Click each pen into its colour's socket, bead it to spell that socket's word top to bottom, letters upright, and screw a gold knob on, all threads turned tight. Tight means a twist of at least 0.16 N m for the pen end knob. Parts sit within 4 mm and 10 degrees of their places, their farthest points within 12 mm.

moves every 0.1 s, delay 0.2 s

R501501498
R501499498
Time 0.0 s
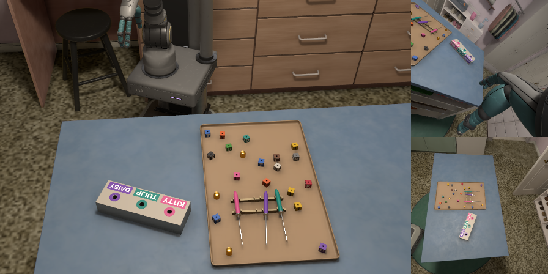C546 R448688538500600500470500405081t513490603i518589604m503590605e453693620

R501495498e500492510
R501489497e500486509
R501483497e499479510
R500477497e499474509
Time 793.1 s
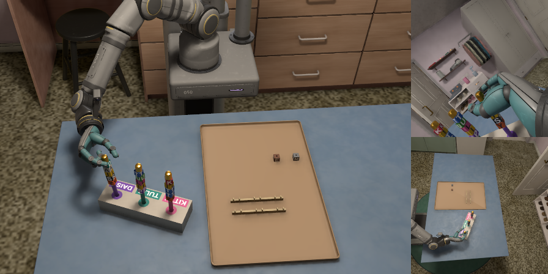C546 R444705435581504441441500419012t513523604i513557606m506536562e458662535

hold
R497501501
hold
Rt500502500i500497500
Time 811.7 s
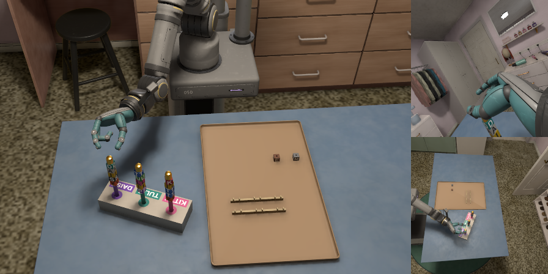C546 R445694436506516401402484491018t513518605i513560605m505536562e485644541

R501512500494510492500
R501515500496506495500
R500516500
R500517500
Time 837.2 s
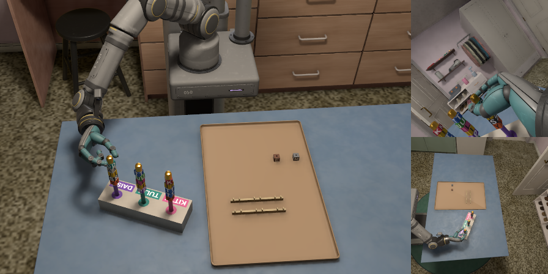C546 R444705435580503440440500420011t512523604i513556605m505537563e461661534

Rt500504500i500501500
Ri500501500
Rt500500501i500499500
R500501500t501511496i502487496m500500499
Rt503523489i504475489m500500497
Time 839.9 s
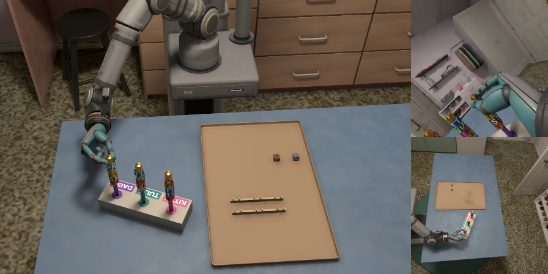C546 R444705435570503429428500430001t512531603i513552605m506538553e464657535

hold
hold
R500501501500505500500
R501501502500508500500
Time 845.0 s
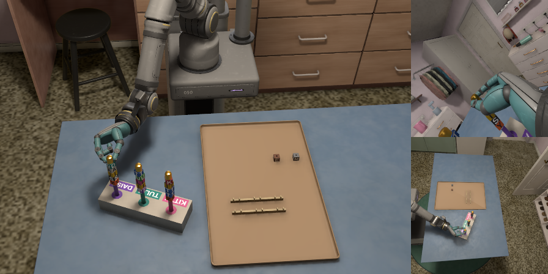C546 R444705436524503403403500476001t512531603i513551605m506538553e476649536

R501500501
Rt506527486i507468481
hold
hold
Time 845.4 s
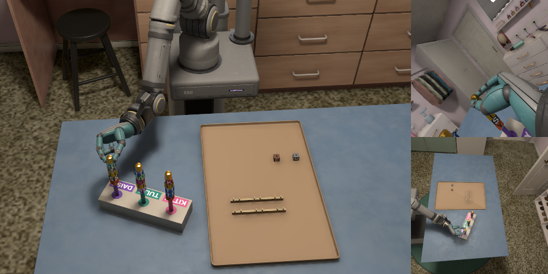C546 R445705436515504401401500485001t512531603i513551605m506538553e479649535

hold
R501500501500506500500
R501500501500511500500
R502500501500511500500
hold
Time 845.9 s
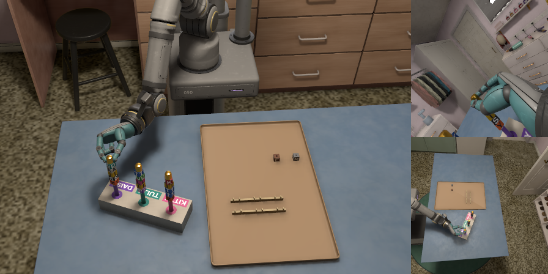C546 R444705436513504401401500487001t513531603i513551605m506538553e479649535

hold
hold
hold
hold
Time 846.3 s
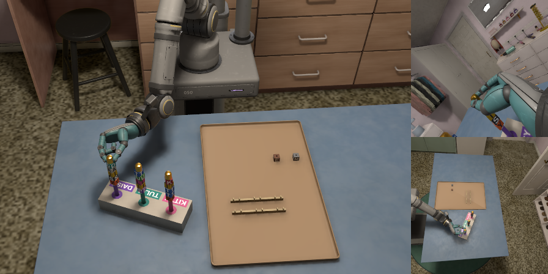C546 R445705436504504400400500496001t512531603i513551605m506538553e481649534

R500500501500505500500
R501500501500508500500
R501500500500508500500
hold
R500500501
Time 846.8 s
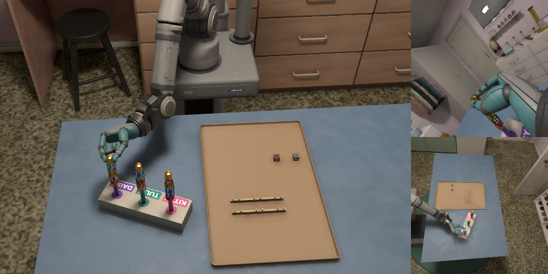C546 R445705436500504400400500500001t512531603i513552605m506538553e482650534

hold
hold
R501500501499506500500
R501500501499509500500
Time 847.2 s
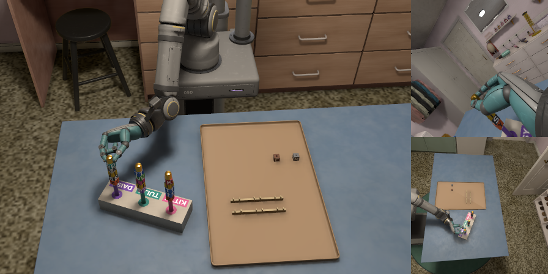C546 R445705436496504400400500504001t512531603i513552605m506538553e482650533

R501500500500509500500
R501500500
Rt506526487
hold
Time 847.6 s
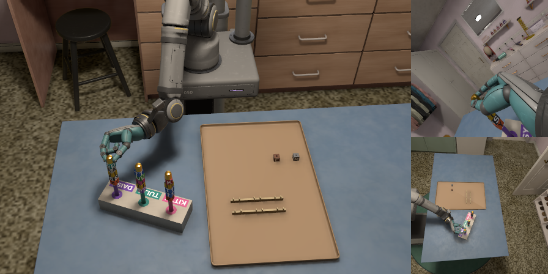C546 R445705435489504401401500511001t512532603i513552605m506538553e484651532

hold
hold
R500500501499505500500
R501500501499509500500
R501500501500509500500
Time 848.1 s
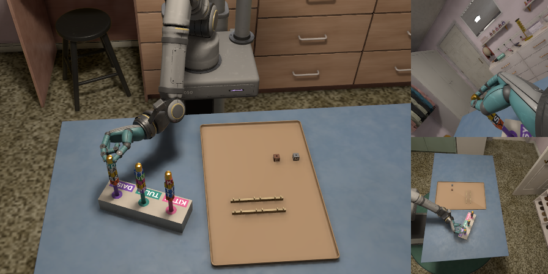C546 R445705435488504401401500512001t512532603i513552605m506538553e484651532

hold
R500500501
hold
hold
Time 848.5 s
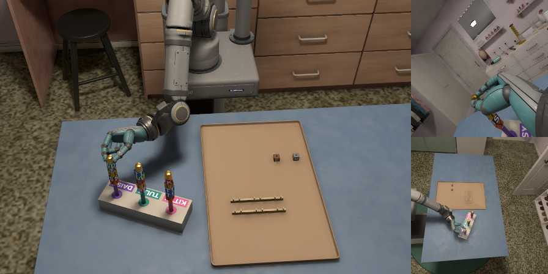C546 R445705436481504402402500519001t512532603i513552605m506538553e485652531

R500500500500505500500
R501500500500509500500
R501500500500509500500
hold
Rt506523489i507471483
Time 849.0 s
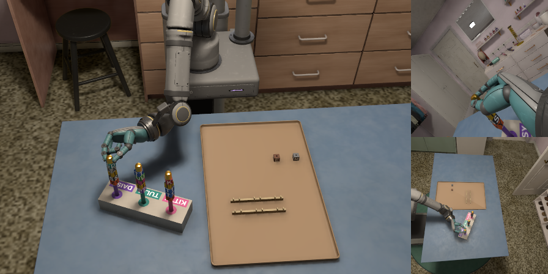C546 R445705435477504403403500523001t512532603i513552605m506538553e486652530

Rt503519491i504481491
Ri504480490m500499501
Rt503520490
R501500499i505478488
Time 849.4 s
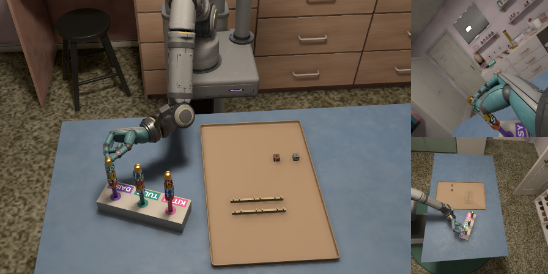C546 R445705436472504404404500528000t513535602i514546603m506538553e486653529

R501500499499498501500t502516492i503482491m500500502
R500500499499495501500t501503498i501495497m500500504
R500500499499493501500t500490502i499507501m500500507
R500501499500493500500t500485503i498511502m500500504
R499502499501494500500i498511502m500501503
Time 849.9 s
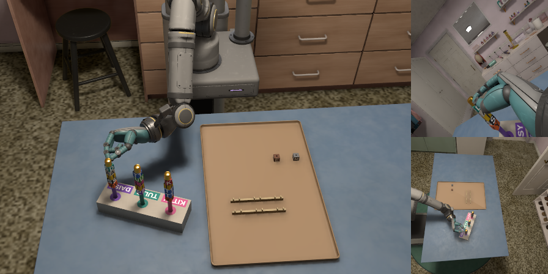C546 R445705436473503404404500527000t513538601i515545604m506537555e486653529

R499502499501494500500i499508501m500500502
R498502500500490500500i500503500
R496501500500484500500i500499500
R495502501500479500500m500500501
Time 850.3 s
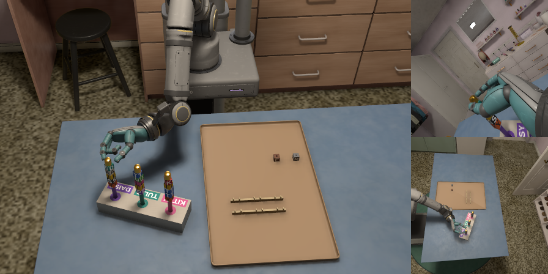C546 R445705436480503402402500520011t513524604i513557605m506537560e485652531

R494502501500476500500
R495502501501475500500
R495502501501475499500
R497502501501480499500
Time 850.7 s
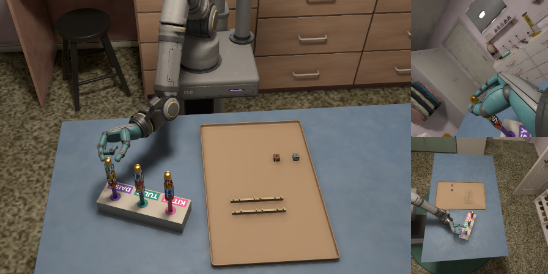C546 R444704435499503400400499501012t513523604i513556605m506537562e482650533

R498503501
R499502500500494500500
hold
hold
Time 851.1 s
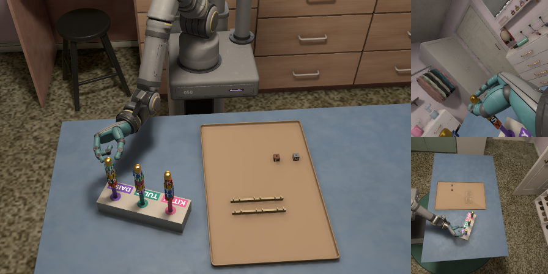C546 R444704436522503402402500478012t513523604i513556605m506537562e477649536

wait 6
R501502499
hold
hold
hold
R499502497t500502500
R498502494t500504500
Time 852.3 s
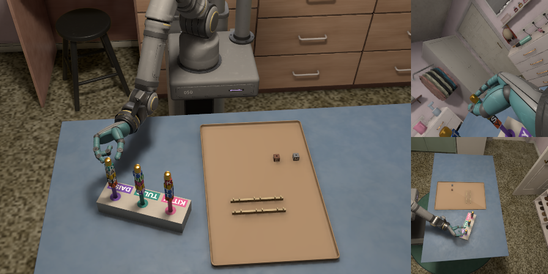C546 R444705436524503403403500476012t513523604i513556605m506537562e477649536

R498502494t499504500
Rt499504500
R499501498t500504500
Rt500504500
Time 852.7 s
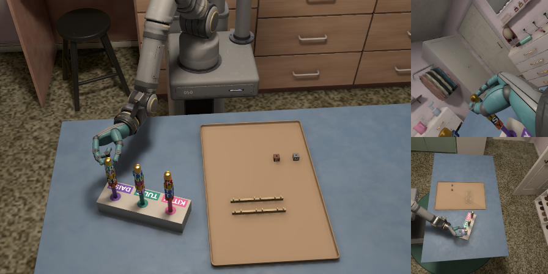C546 R444705434524503403403500476008t513526604i513556605m506537562e477650535

Rt500504500
Rt500502500
Rt501506498i501493498
Rt501504498
Rt500498499i500498499
Rt500493500i500501500
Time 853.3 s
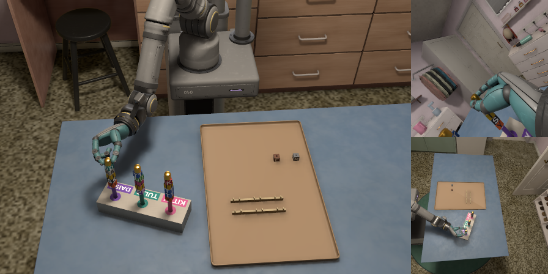C546 R444705434524503403403500476003t513530604i513554605m506537562e477650535

Rt500493501i500502501
Ri500502501
hold
Rt500499500
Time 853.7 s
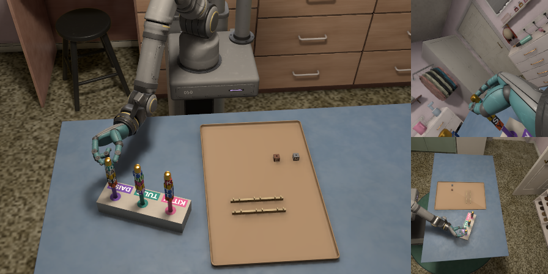C546 R444705434524503403403500476010t513524605i513555605m506537562e476650535

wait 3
Rt500505500i500495500
Rt500506500i500494500
Rt500506500i500494500
Rt500506500i500499500
Rt500503499i500496499
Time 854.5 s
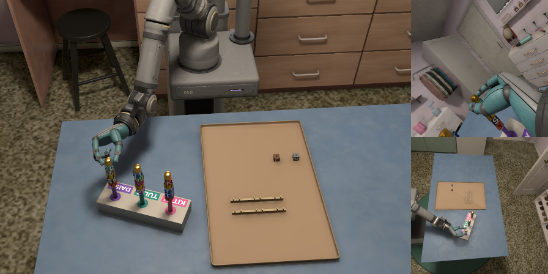C546 R443705434524503403403500476006t513527605i513553606m506537562e476650535

Rt501515495i503482494m500499499
Rt503526488i506471486m500500497
Rt505532482i508466480
Ri507467480m500500497
Rm500500497
hold
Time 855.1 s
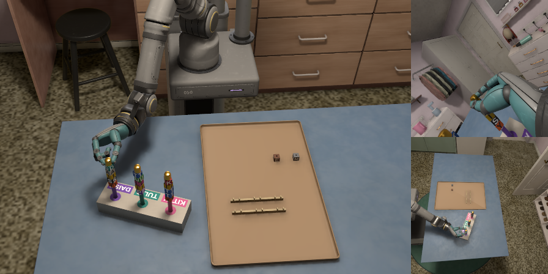C546 R443705434524503403403500476001t513530604i513550606m506537559e476650535

Rm500500497
hold
hold
R501501500500505500500m500500498
R502501500500510500500
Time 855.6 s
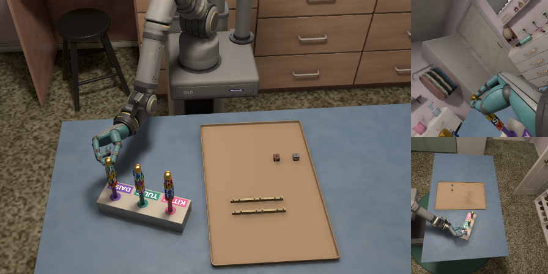C546 R443705434524503403403500476001t513530604i513550606m506537555e476650535

R502501500500510500500
Rm500501498
hold
hold
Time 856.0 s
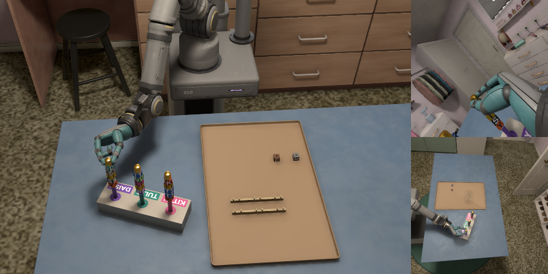C546 R444705434515503401401500485001t513530604i513550606m506537554e478650534

hold
hold
R501500500500506500500
R501500500500511500500
R502500500500511500500
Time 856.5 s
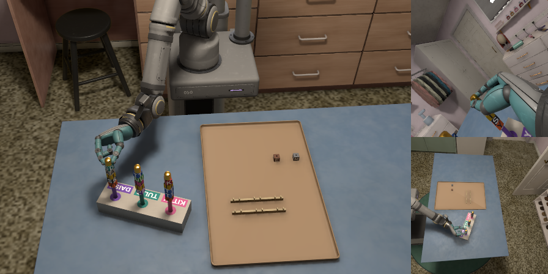C546 R444705434513503401401500487001t513530604i513550606m506538552e479650534

hold
hold
hold
Rt505530484
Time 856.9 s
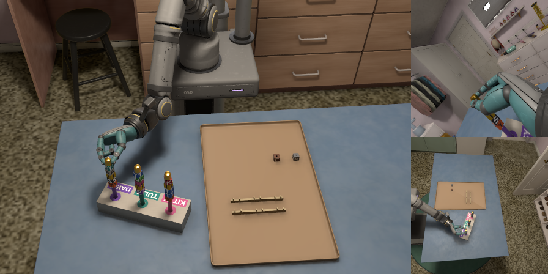C546 R444705434504503400400500496001t513531604i513551606m506538552e481650533

hold
hold
hold
R499500501
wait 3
R500500501500505501500
R501500501500509500500
R501500501500509500500
hold
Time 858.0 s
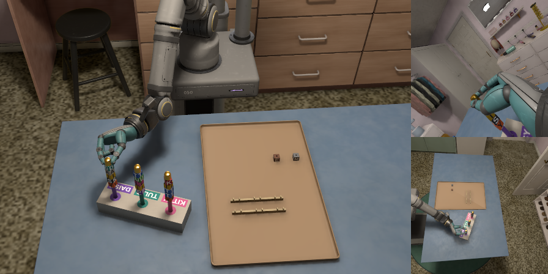C546 R444705434503504400400500497001t513531604i513551606m506538552e481650533

hold
hold
hold
R501500500500505501500
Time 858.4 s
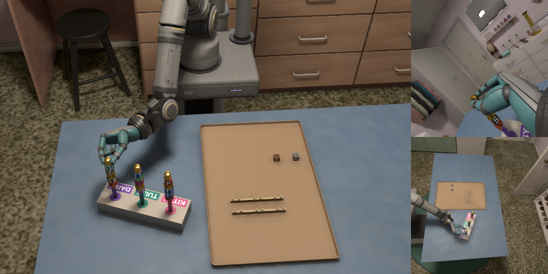C546 R444705434496504400400500504001t512531604i513551606m506538552e483651532

R502500500500508500500
R502500500500508500500
R501500501500506500500
hold
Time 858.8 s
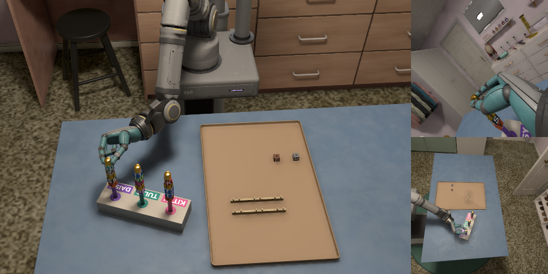C546 R444705434491504400400500509001t512531604i513551606m506538552e483651532

hold
Rt506529485
hold
R500500501500503500500
R501500500500507500500
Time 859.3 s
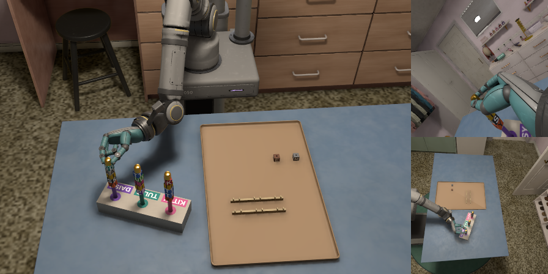C546 R444705434488504401401500512001t512531603i513551606m506538552e484651531

R501500500500509500500
hold
hold
hold
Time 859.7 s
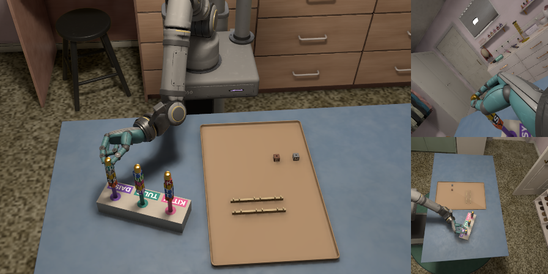C546 R444705434483504401401500517001t512531603i513552606m506538552e485652530

hold
hold
R499500501499498501500t503515494i503481492
R499500501499495501500t500499500i500499500
R498501501500494500500i500501500
